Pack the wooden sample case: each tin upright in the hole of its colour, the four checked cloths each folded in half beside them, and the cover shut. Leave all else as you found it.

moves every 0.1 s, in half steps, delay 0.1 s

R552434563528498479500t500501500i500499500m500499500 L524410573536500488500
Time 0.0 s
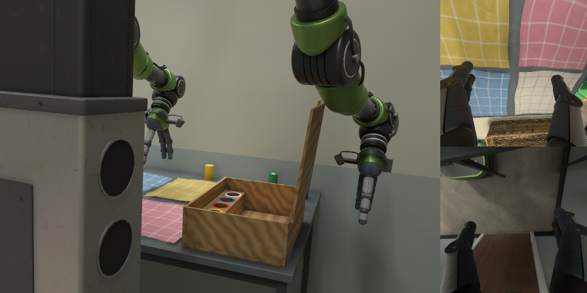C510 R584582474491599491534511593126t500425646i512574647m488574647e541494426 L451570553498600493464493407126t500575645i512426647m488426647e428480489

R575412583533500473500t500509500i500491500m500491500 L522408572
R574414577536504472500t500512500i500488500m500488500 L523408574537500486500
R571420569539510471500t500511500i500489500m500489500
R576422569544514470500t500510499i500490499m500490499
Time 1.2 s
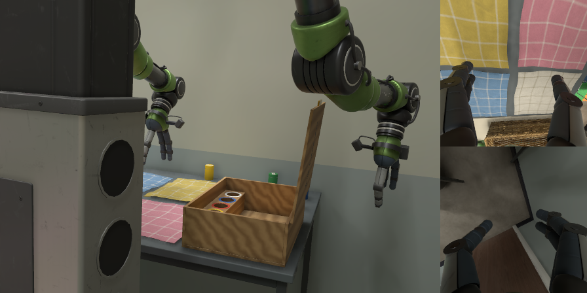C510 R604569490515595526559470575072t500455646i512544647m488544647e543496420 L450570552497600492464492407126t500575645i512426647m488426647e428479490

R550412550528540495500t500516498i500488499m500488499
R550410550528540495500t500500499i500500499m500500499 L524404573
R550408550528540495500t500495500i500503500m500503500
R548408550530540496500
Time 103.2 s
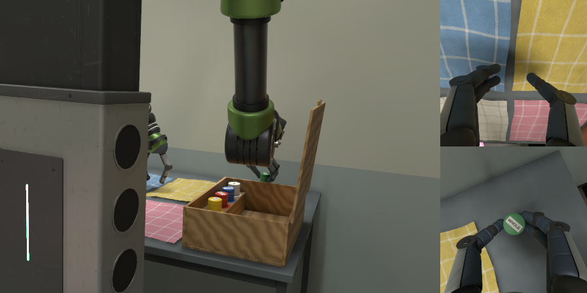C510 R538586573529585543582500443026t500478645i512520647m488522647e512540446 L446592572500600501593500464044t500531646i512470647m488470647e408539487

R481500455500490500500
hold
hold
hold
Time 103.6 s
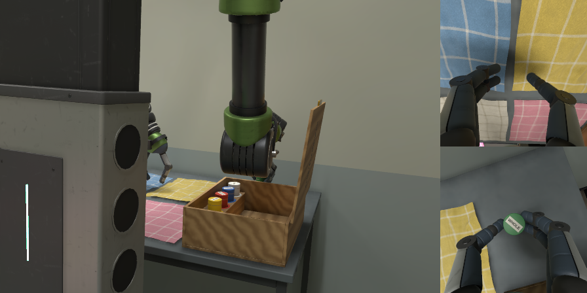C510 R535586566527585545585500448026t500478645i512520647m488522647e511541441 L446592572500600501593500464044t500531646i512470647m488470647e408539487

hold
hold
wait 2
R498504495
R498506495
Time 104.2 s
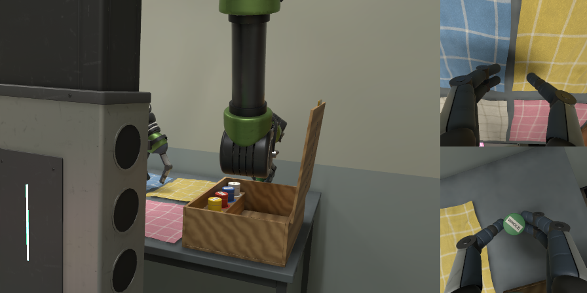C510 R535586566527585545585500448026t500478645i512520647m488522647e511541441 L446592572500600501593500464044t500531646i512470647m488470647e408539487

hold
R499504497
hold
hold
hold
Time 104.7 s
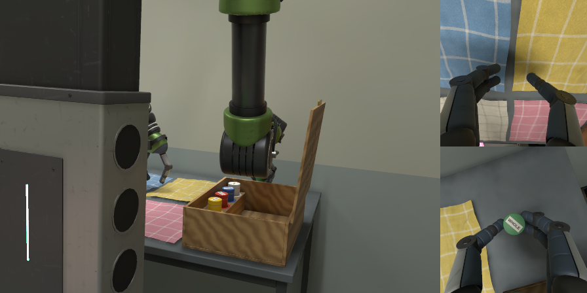C510 R535586566527585545585500448026t500478645i512520647m488522647e511541441 L446592572500600501593500464044t500531646i512470647m488470647e408539487

R499500497
R499492497e516472554 L501492498e515468556
R497480496e516460554 L501480498e515456556
R497466496e516446554 L500462500e515440556
R497454496e516436554 L500446500e515430556
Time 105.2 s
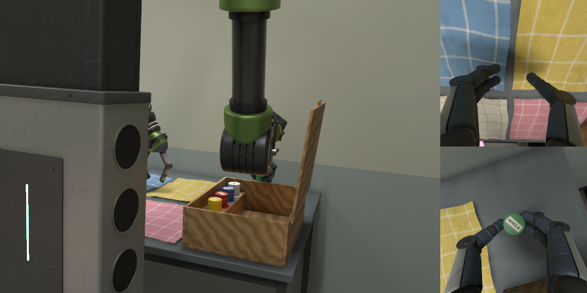C510 R535583566527585545585500448026t500478645i512520647m488522647e511539441 L446589572500600500593500464044t500531646i512470647m488470647e408537487

R497442496e515430556 L500434500e515426556
R499440497e516428557 L500430500e515424556
R499442497e516428557 L500436500503500499500e515424556
R499446497e516428557 L499440502e515424556
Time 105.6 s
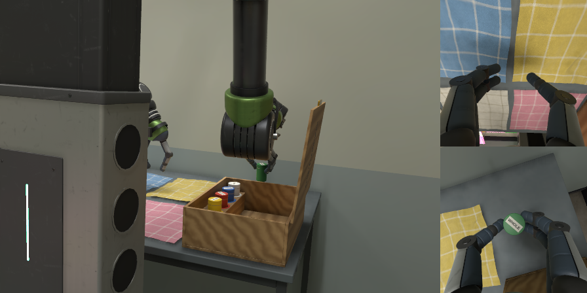C510 R535573566527585545585500448026t500478645i512520647m488522647e511530441 L446579572500600500593500464044t500531646i512470647m488470647e408528487

R499446497e516428557 L499440502e515424556
R497446496e516428557 L499440502e515424556
R497448496e516428557 L502442501e515424556
R497448496e516428557 L502442501e516424557
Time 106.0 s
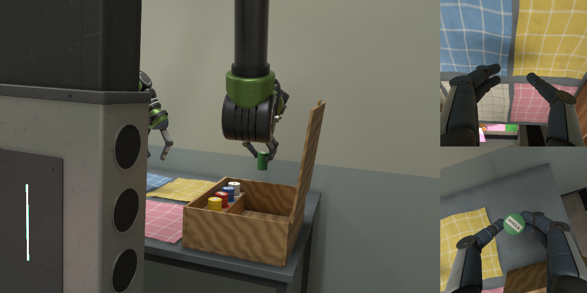C510 R535564566527585544585500448026t500478645i512520647m488522647e511521441 L446570572500600500593500464044t500531646i512470647m488470647e408519487

R499448497e516428557 L501440503e516424557
R499446497e517428560 L501440503e515424559
R498448499e517428560 L501440503505500498500e515424559
R498444499503500499500e517428560 L501438503e516424557
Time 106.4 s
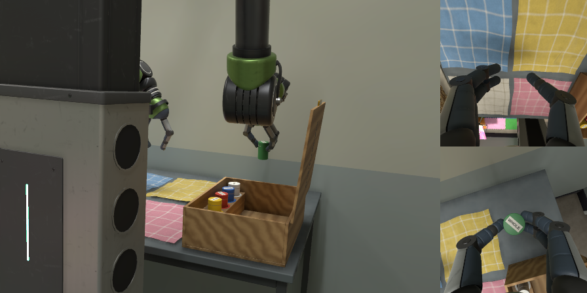C510 R535555566527586544585500448026t500478645i512520647m488522647e511513441 L447561572500600500593500464044t500531646i512470647m488470647e408511487

R498446499e517428560 L501438503e515422559
R498442499e517426560 L500436504e516422562
R500446500e518426563 L500440504e516422562
R500454500e518428563 L500450504e516422562
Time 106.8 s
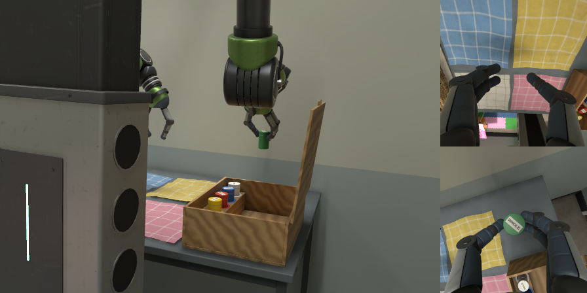C510 R535547566527585545585500448026t500478645i512520647m488522647e511504440 L446552572500600501593500463044t500531646i512470647m488470647e408502486

R500470500e518442563 L500464504e516438562
hold
R499492497 L501486503
hold
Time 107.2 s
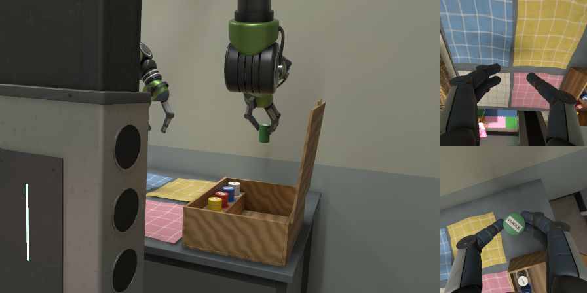C510 R535544566527585545585500448026t500478645i512520647m488522647e511499440 L446549572500600501593500464044t500531646i512470647m488470647e408497486

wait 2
R490500481500496500500
R480508462500490500500
R467514436500484500500
R459516418500478500500
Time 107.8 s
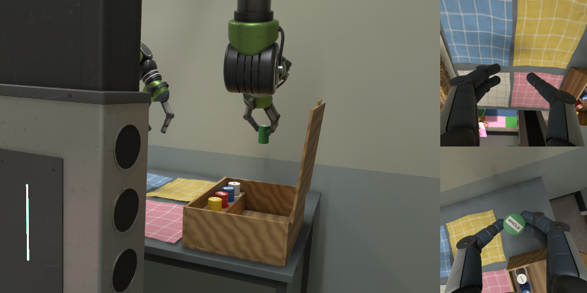C510 R533545562525586545587500451026t500478645i512520647m488522647e509500435 L446549572500600500593500463044t500531646i512470647m488470647e408497486

R452518405500474500500
R451522399500474500500
R450522397500474500500
R450524397500474500500
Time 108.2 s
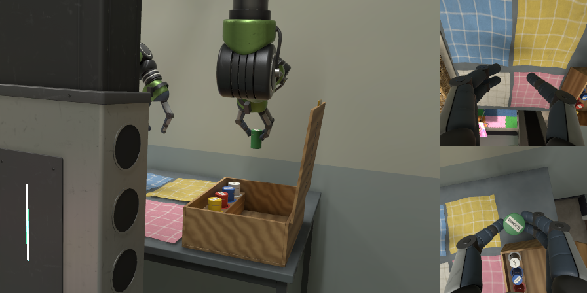C510 R525547547519585548593500463026t500478645i512520647m488522647e506502421 L446549572500600500593500463044t500531646i512470647m488470647e408497486

R449522398500474500500
R449524398500472500500
R449522398500472500500
R450524397500472500500
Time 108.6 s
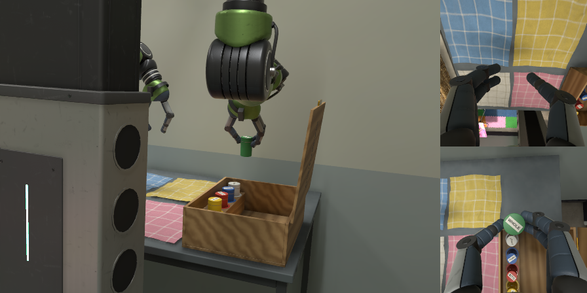C510 R517550531511585551598500478026t500478645i512520647m488522647e502502406 L446549572500600501593500463044t500531646i512470647m488470647e408497486

R450522397498474499500
R450524397497474501500
R450524397499474502500
R453526396499474502500
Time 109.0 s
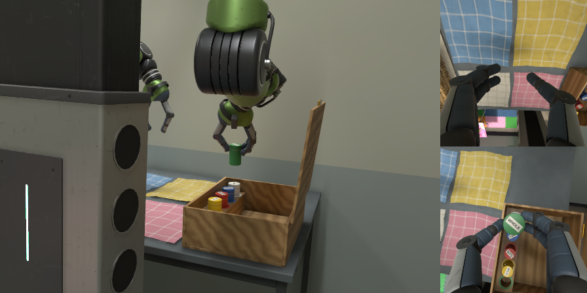C510 R508554514504586551600500494026t500478645i512520647m488522647e498499392 L446549572500600501593500463044t500531646i512470647m488470647e408497486

R458526394500478500500
R462528392500480500500
R464530391500480500500t500512496m500488496
R466532392500480500500
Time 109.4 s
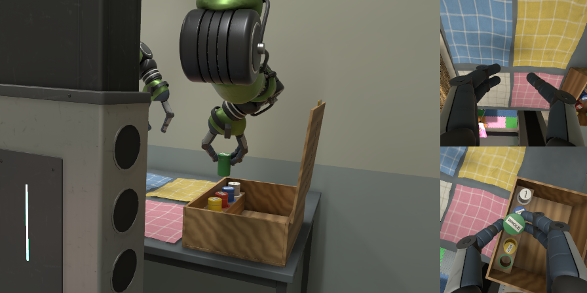C510 R501557497497586551600500507026t500478645i512520647m488522647e493493379 L447549572500600501593500463044t500531646i512470647m488470647e408497486

R467532390500480500500
R468534393500482500500
R471546404500480500500
R477560418500478500500
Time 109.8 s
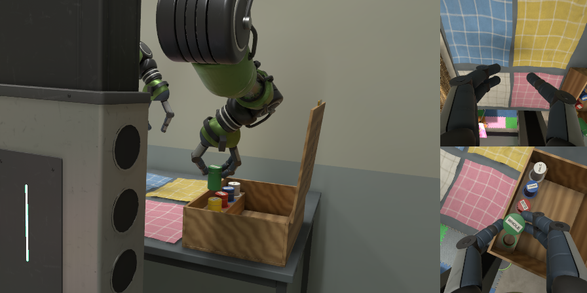C510 R496562480491586551598500518026t500478645i512520647m488522646e487487369 L447549572500600501593500463044t500531646i512470647m488470647e408497486

R484566446500480500500
R493562471500484500500
R497544489
hold
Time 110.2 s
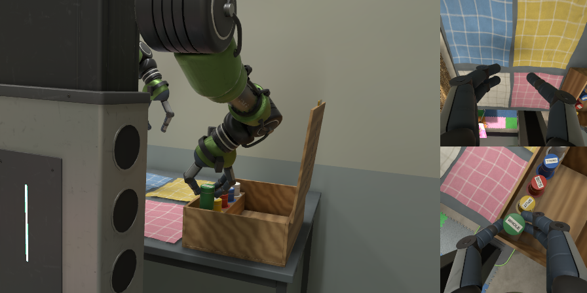C510 R493572472486586550596500528026t500478645i512520647m488522646e484487371 L446549572500600501593500463044t500531646i512470647m488470647e408497486

L500496500
hold
hold
hold
